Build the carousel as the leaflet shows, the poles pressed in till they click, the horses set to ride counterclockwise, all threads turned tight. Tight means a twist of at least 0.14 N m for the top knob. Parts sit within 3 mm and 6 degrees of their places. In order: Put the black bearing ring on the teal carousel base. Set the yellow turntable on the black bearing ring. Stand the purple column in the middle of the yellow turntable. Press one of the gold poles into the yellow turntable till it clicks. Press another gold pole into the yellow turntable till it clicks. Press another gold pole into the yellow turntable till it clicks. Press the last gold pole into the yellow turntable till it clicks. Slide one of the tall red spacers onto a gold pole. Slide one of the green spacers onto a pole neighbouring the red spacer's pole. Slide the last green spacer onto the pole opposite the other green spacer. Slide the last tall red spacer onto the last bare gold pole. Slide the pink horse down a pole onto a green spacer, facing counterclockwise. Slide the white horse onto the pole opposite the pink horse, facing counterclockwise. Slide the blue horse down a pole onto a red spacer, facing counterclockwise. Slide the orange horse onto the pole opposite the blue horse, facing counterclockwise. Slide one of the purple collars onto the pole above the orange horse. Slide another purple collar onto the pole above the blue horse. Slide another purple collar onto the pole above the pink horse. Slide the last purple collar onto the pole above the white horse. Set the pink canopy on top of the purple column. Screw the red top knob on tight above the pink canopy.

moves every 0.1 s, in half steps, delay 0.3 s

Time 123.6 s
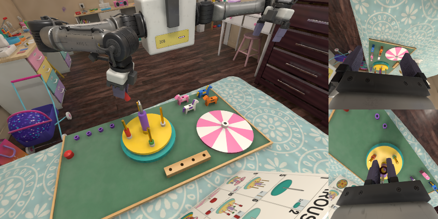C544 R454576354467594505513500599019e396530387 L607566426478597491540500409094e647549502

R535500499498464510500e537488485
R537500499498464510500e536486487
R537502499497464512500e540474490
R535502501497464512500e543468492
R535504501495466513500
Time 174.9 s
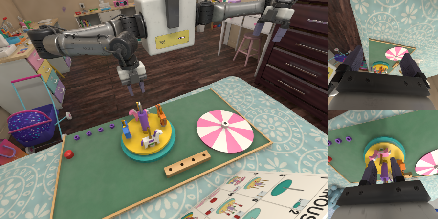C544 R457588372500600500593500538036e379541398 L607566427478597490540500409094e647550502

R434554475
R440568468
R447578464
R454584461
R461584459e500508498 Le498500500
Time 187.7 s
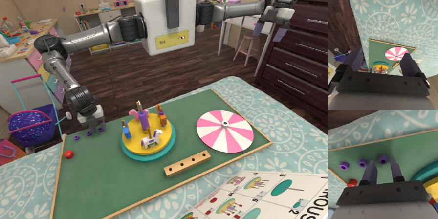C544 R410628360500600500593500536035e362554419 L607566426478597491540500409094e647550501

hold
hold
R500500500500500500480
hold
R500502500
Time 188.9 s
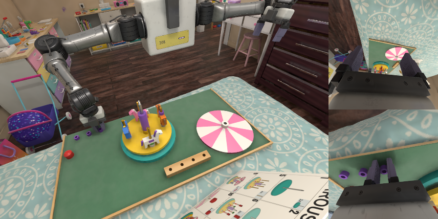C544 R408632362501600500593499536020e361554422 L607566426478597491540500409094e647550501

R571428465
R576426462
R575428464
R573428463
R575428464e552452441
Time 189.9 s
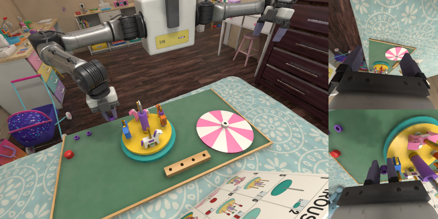C544 R441595346500600500593500537020e380542397 L608566426478597491540500409094e647551501

R514498493
R505504497
hold
R500504500
hold
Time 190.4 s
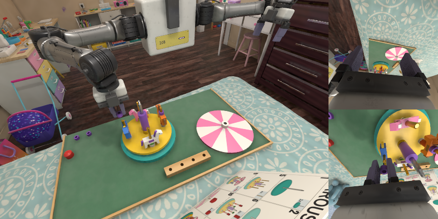C544 R450588342500600500593500537020e386539392 L608566426478597491540500409094e647551501

hold
hold
R500500500
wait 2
R500508500
R500514500
R500516500500500498500
R500514500
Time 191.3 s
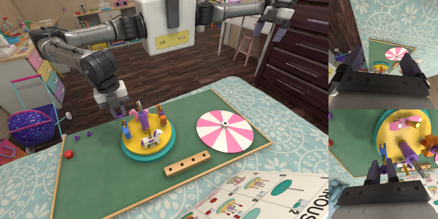C544 R450589342500600500593500537020e386540392 L607566427478597491540500409094e647551501

R500512500
R500510500
R500512500
R500512500
R500514500
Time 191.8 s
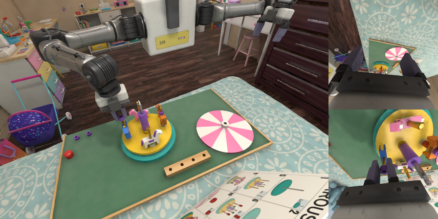C544 R450593342501600500593499537020e386541392 L607566427478597491540500409094e647551501

R500516500
R500526500
R500532500
R500528500
R500518500
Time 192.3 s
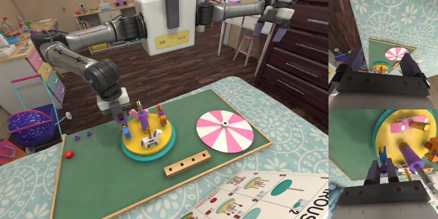C544 R450597342501600500593499537020e386543392 L607566427478597491540500409094e647551501

R500510500
hold
hold
R502500500500500500510
R502500500500500500506
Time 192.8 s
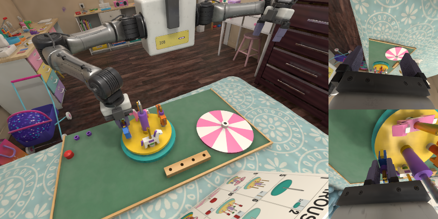C544 R450603342500600500593499537020e386545391 L607566427478597491540500409094e647551501

hold
hold
hold
hold
R498498500500500500507
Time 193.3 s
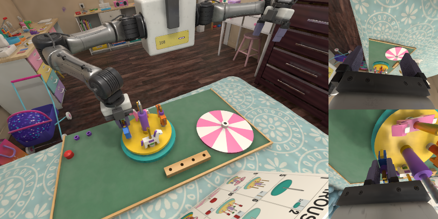C544 R450603342500600500593499537028e386545391 L607566427478597491540500409094e647551501

R498480500
R500458500e500482502
R500436500e499472504
R498424500500498500500
R487442503500492500500
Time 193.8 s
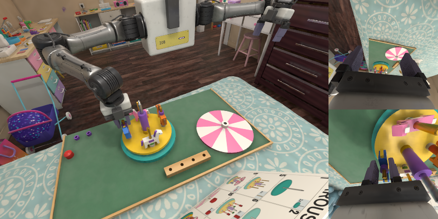C544 R450601342501600500593499537032e386544391 L608566427478597491540500409094e647551501

R474472506500486500500
R458510512500478500503
R445538513500470500500
R436554515500464502500
R434558516500462502500
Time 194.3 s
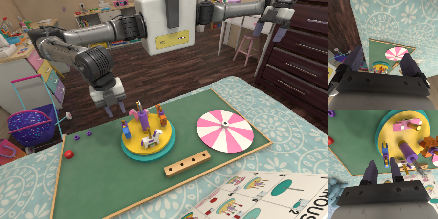C544 R446587343501600500590499544033e382540395 L608566426478597491540500409094e647550501

R434558514500462500500
R434558514502464500500
R434558514500464500500
R434558514500462500500
R436558515500462500500
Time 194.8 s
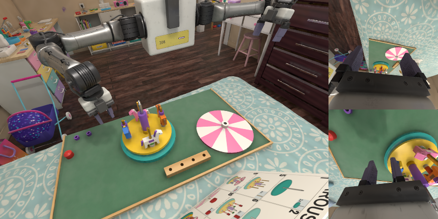C544 R429601347500600500570500572036e371548406 L607566427478597490540500409094e647550501

R439556513500464500500
R444552510500468500500
R452548508500474500500
R467538506500486502500
R483528504500494502500
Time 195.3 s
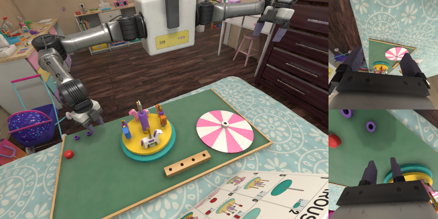C544 R412617350500600501541499591036e365552415 L607566427478597491540500409094e647550501

R493518502
R498508501
R500504500
hold
hold
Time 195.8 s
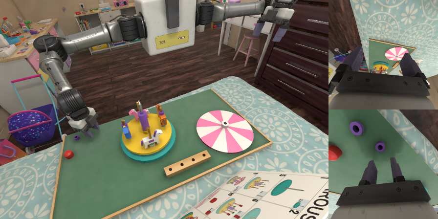C544 R405625352500600501532499595036e364553417 L608566427478597491540500409094e647550501

R500500500
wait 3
R486506505499500498500
R475514508
R470522511
R475526508500500500493
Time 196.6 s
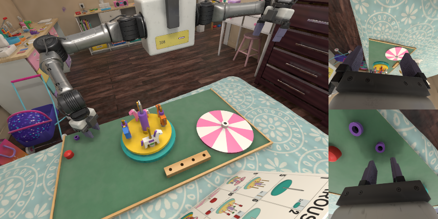C544 R405626352500600501532499595036e364553416 L607566427478597491540500409094e647550501

R487522503
R496514501
R500506500
hold
hold
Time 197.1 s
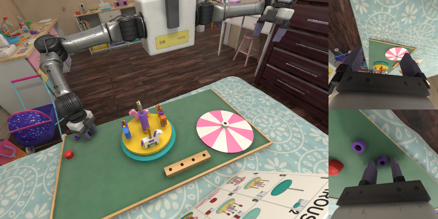C544 R399631354501600500532500595036e362554419 L607566427478597491540500409094e647550501

R500500500500500500480
R500502500
hold
hold
hold
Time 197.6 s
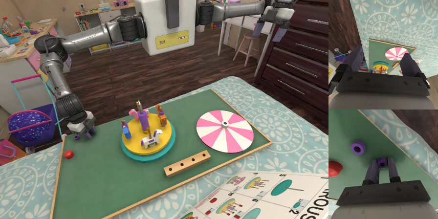C544 R399632354501600500532500595021e362554419 L607566427478597491540500409094e647550501

hold
R502484500
R510464502500498500500
R533452507500492500500
R557448511500484500500
R576446511500476500500
R583444513500472500500
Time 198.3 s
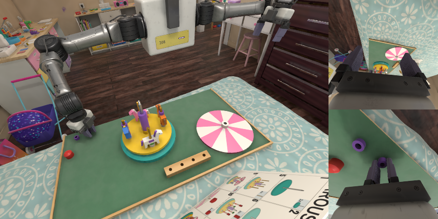C544 R400628354501600500531500595020e361554420 L607566427478597491540500409094e647550501

R585444514500470500500
R587442514502470500500
R587442514502470500500
R587444514500470498500
R587444514500470498500
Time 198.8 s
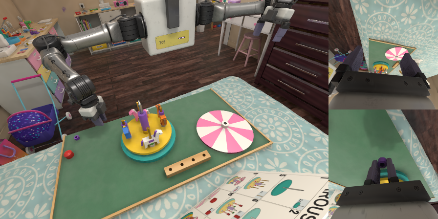C544 R420613357500600499510501600020e364552416 L608566427478597491540500409094e647550501

R587444514500470500500e543454451
R585444514500470500500
R584442511500472500500
R577452514502476500500
R565462513500482500500
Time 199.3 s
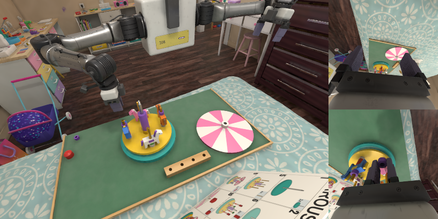C544 R444598361500600500481500598020e374546403 L607566427478597491540500409094e647550501

R545480509
R528494505500498498500
R514502503
R504504501
R500504500
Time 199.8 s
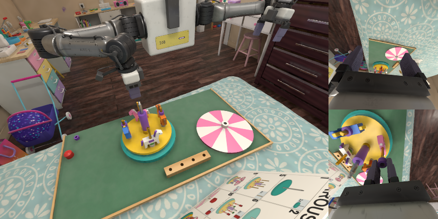C544 R463586364500600500463500593020e386538392 L608566426478597491540500409094e647551501

R500504500
hold
hold
hold
hold
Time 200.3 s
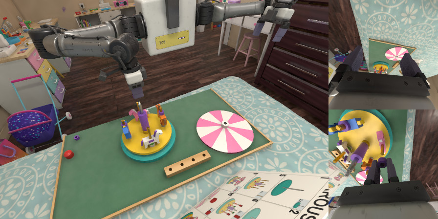C544 R464587365501600500463500593020e387539391 L607566427478597491540500409094e647551501

hold
R500510498
R500520498
R500522500502498500500
R500520500
R500518498
R500516500
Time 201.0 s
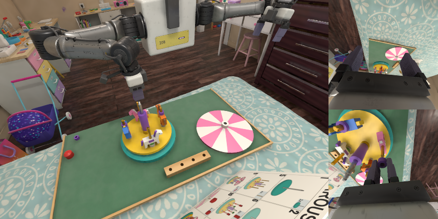C544 R464590364501600500463500593020e387540391 L607566427478597491540500409094e647551501

R500514500
R500512500
R500514500
R500518500e502498499
R500528500
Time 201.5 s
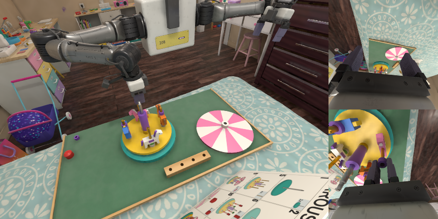C544 R464595364500600501462499593020e387542391 L607566427478597491540500409094e647551501

R500536500
R500544500
R500544500
R500534500
R500522500
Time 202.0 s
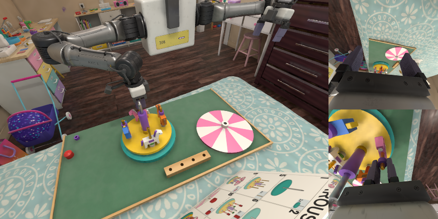C544 R464602364500600501462499593020e387543390 L607566426478597491540500409094e647550501

R500512500
hold
hold
R500500500
hold
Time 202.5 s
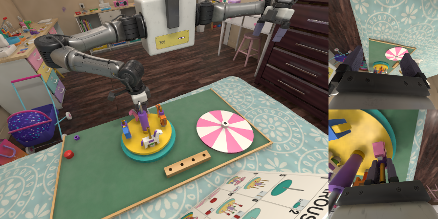C544 R464609364500600501462499593020e388546389 L607566427478597491540500409094e647550501

hold
R500500500500500500510
R500500500500500500506
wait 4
R500490500500500500507
R500470500
R500446500500500500509
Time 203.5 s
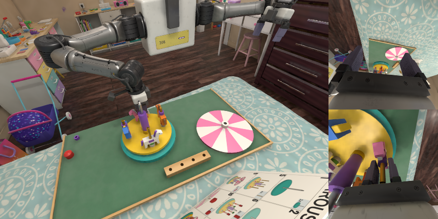C544 R464609364500600501462499593026e388546389 L607566427478597491540500409094e647550501

R500424500
R490428498e489470512
R476450496
R454484492
R431514488
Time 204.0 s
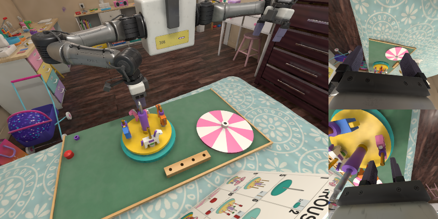C544 R464596364501600501462500593035e387543390 L607566427478597491540500409094e647550501

R411534485
R403542483
R404544481
R404544481
R403544483500502502500
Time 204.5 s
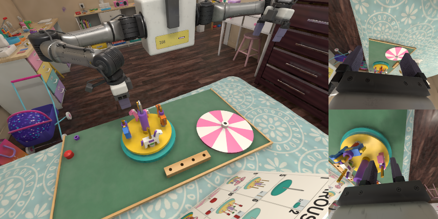C544 R444597361501600501462499593035e374545402 L607566427478597491540500409094e647550501

R401544483
R401542483
R402542481
R404542481
R404544481
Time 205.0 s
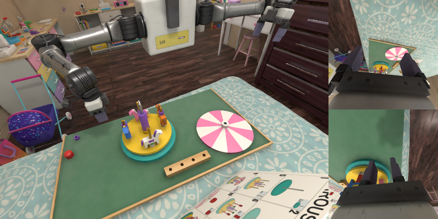C544 R417609356500600501463499593035e364551416 L607566427478597490540500409094e647550501

R409542485
R421538486
R441532489
R465524493498500501500
R485518496
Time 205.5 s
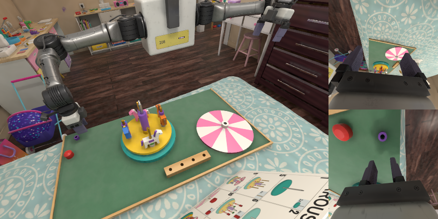C544 R392621352500600501463499593035e360553423 L607566427478597491540500409094e647550501

R494512499
R500506500500500500500
R500504500
hold
hold
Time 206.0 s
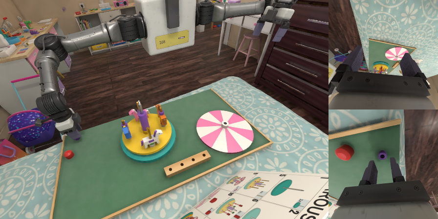C544 R387625351500600500463500593035e360553423 L608566427478597491540500409094e647550501

hold
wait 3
R487506495
R476514490
R473522491
R477526492500500500494
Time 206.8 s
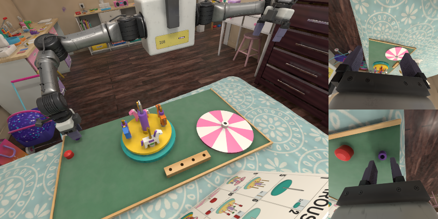C544 R386626350500600500463500593035e360553423 L608566427478597491540500409094e647550501

R487522495
R497514497
R500506500
hold
R500500500500500500480
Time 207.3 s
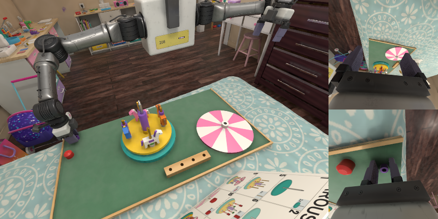C544 R382631348500600501463499593029e361554421 L607566427478597491540500409094e647550501

R500500500
hold
hold
hold
hold
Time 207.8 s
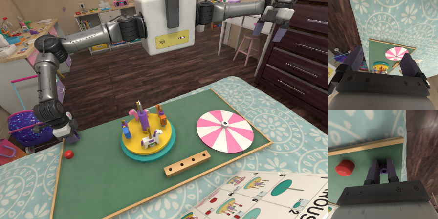C544 R382632348500600500463499593020e361554421 L607566427478597491540500409094e647550501

R500482500
R507458498
R522434493
R537420491
R546412489
R551410488
R555412487
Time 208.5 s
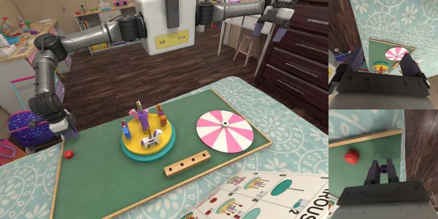C544 R386619347500600500463500593020e360553422 L607566427478597491540500409094e647550501

R559416486
R568424484
R577434483
R585448481e535480451
R594460479e541476444
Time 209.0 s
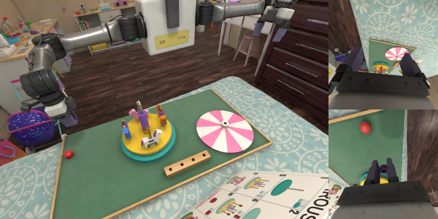C544 R402596344500600500463500593020e364550416 L607566427478597491540500409094e647550501

R599476478
R601490476
R603496477
R603498477
R603500477e566486445
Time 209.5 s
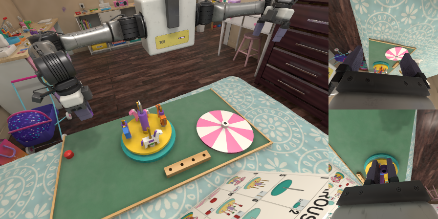C544 R424586339499600501463499593020e373546404 L607566426478597491540500409094e647550501

R603502477e569488448
R603500477498500500500e573492450
R601500478e576492453
R590500480e572492461
R574504484
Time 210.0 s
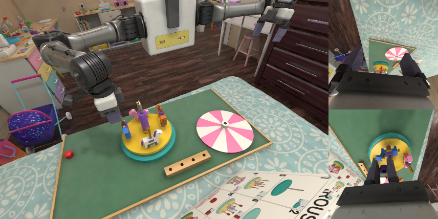C544 R455586332500600500463499593020e394542386 L607566426478597491540500409094e647550501

R550510490
R526512494
R511510497
R504508499
hold
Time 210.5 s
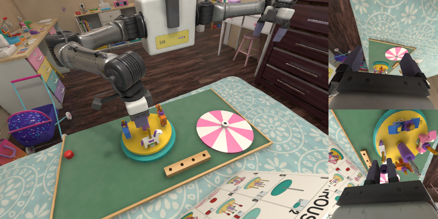C544 R472587328500600500463500593020e407542379 L608566426478597491540500409094e647550501

hold
R500502500
hold
hold
hold
hold
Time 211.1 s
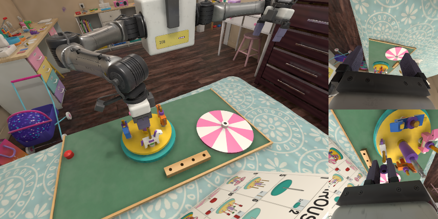C544 R473589328500600500463500593020e409543378 L607566427478597491540500409094e647550501

R498508500
R498514500
R500516500500500498500
R500514500
R500512500500500500500
R500512500
R500512500
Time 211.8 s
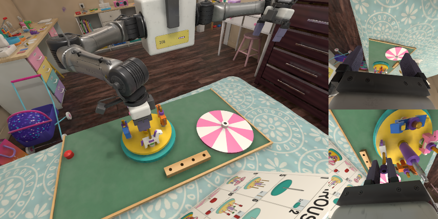C544 R473592327500600500463500593020e409544378 L607566427478597491540500409094e647550501

R500512500
R500514500
R500516500
R500526500
R500538500
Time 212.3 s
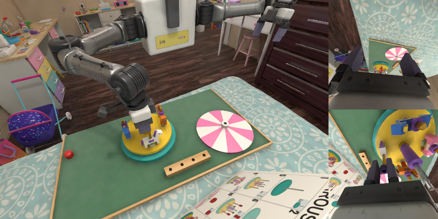C544 R473595327500600500463500593020e409546378 L607566427478597491540500409094e647550501

R500546500e502516499
R500544500e502514499
R500534500e502512499
R500522500e500508500
R500512500
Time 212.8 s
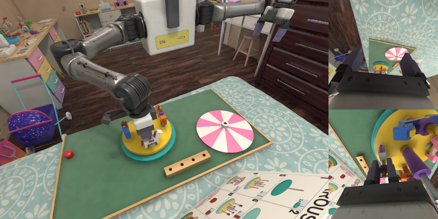C544 R473605327500600500463500593020e409550377 L607566427478597491540500409094e647550501

hold
hold
R500500500500500500510
R500502500500500500506
hold
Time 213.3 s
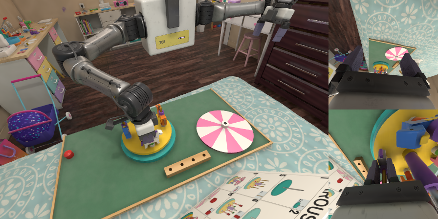C544 R473609327500600500463500593020e409551377 L607566426478597491540500409094e647550501

hold
hold
hold
R500496500500500500507
R506480501
R517466506
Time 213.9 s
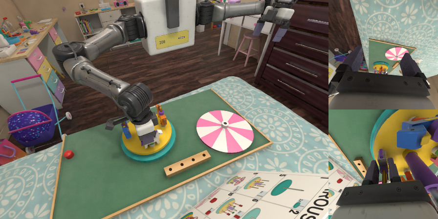C544 R473609327500600500463500593026e409551377 L607566427478597491540500409094e647550501

R544462513
R573468521500500500513
R594474528e558486482
R601480532e567486482
R601486532e572490483
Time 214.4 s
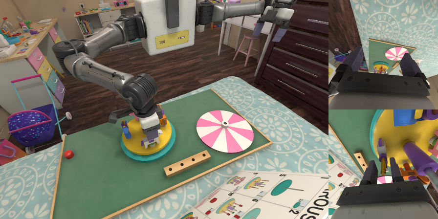C544 R479602330500600500463500593038e411549377 L607566426478597491540500409094e647550501

R601492532e580490485
R603494533
R604496531
R604504531
R603514533
